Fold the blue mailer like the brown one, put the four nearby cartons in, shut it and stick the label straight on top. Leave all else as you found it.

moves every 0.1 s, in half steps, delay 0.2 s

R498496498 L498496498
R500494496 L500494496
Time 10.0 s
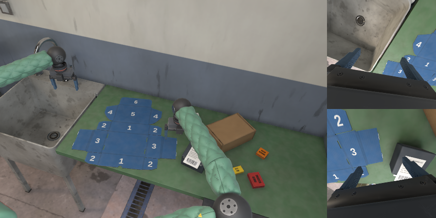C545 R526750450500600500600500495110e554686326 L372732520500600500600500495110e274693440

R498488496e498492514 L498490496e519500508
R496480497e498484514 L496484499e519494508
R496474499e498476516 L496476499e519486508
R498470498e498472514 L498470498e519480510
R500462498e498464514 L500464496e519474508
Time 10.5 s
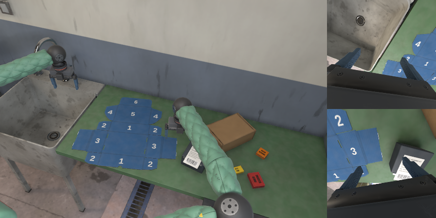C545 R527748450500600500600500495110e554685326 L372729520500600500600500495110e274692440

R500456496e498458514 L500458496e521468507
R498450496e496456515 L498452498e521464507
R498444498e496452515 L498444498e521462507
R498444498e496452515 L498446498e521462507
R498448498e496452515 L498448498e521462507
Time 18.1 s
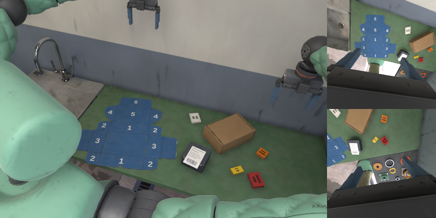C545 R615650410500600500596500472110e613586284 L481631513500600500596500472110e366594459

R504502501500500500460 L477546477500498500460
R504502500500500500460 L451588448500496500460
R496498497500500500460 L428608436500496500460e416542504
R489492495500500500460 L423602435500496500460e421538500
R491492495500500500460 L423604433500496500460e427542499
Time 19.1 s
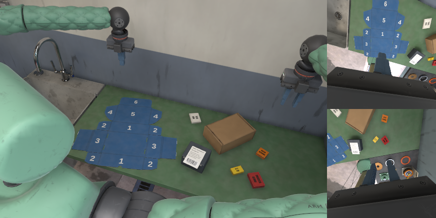C545 R614650410500600500596500472030e613586284 L456671491500600500597500478000e335609458

L432606436500496500500e448546488
L432606436500494500500
L429608434
L430608436498496500500e452550484
L430610436498496500500e458550483
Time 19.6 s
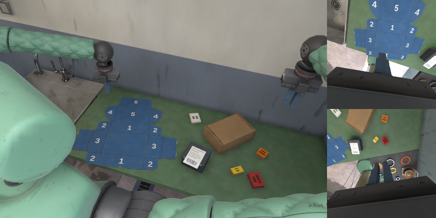C545 R614650410500600500596500472000e613586284 L437703473500600501598500482000e314624452

L432608436500494500500e457550481
L432608436e457554479
L432608436500496500500e457556477
L434606438500496498500e461550477
L432610436500494500500e465552476
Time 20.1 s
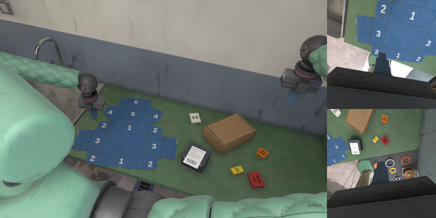C545 R615650410500600500596500472000e613586285 L422729458500600500599500486000e303635447

L430608438500494500500e467552474
L436600439e471548475
L459562461
hold
hold
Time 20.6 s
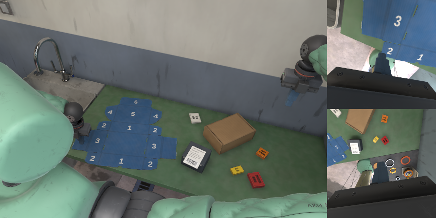C545 R614650410500600500596500472000e613586285 L405756442500600500599500490000e291648439

L500498500
hold
hold
R494494497
R491492495 L494498499
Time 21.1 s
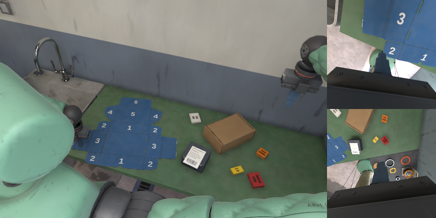C545 R615650410500600500596500472000e613586285 L405757442500600500599500490000e290650438

R491492495
L496498499
hold
hold
hold
hold
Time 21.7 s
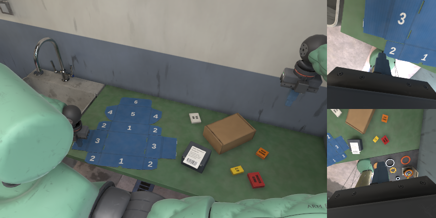C545 R614649410500600500596500472000e613586284 L404757442500600500599500490000e290649438

R498500496
R501504492500502500500
R505510489500504500500
R506514487500504500500
R508520483500506502500
R509526479500508504500e508524483
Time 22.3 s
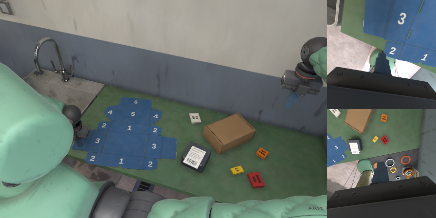C545 R615651409499600500596500471000e614587284 L404757442500600500599500490000e290649438

R511532476500508504500e508526481
R509538477500508504500e510532481
R509544475500510504500e511540478
R509548473500512504500e511544476
R508556471499512506500e511548476
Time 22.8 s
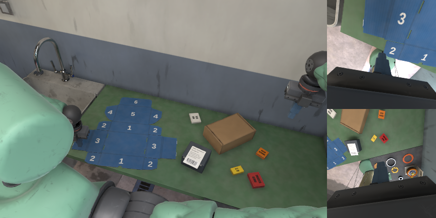C545 R618660404496600500593504464000e616594279 L404757442500600500599500490000e290649438

R505562471499512506500e512552480
R499568474499512508500e513560476
R495574474501512508500
R489578477499510508500
R481584480499510508500e511570489
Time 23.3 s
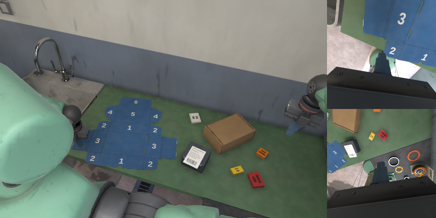C545 R620677397490599501588510454000e619607272 L404757442500600500599500490000e290649438

R474590483499512510500e511582489
R464592488499510512500e511592489
R457592493497508512500e510592497
R447596498497508512500e508594503
R436598504497508512500 L498500498
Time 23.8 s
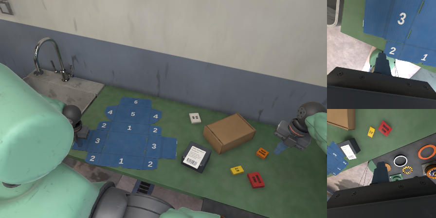C545 R615700393481598502582517446000e621625268 L404757442500600500599500490000e290649438

R425594511499506512500
R417590514497502510500e501596526
R412584519497502510500e500588532
R406576526499500510500e498584536
R403574528499498510500e497582541
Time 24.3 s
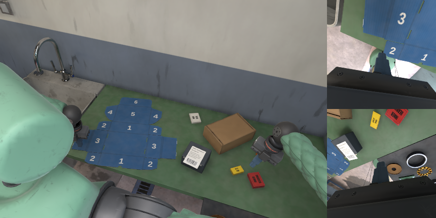C545 R598725395470596500577524442000e622649271 L404757442500600500599500490000e290649438

R411556531499496506500e496570547
R413550531501496506500e494562551
R417542532500494504500e496550551
R421536532500494502500e496542551
R420530534502492500500e493542559
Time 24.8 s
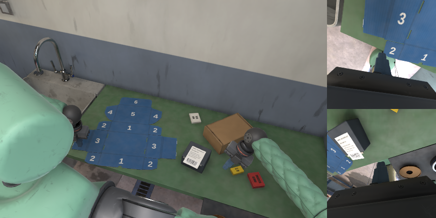C545 R574742403463593499577530443000e622669283 L404757442500600500599500490000e290649438

R421526532502492500500e493534559
R421522532502492500500e494528563
R425518531502490498500e494522563
R423516532502490498500e492520567
R425514529501490496500e490516570
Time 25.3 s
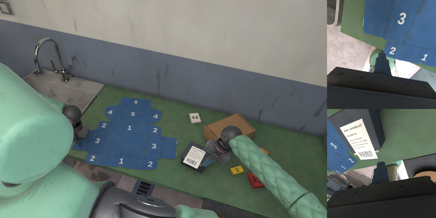C545 R552751413464593496581530450000e620680301 L404757442500600500599500490000e290650438

R427512527501490496500e490512568
R429508527503488496500e490506570
R432506524503488494500e490500570
R434506522503488494500e488498570
R436504520503488492500e488492570
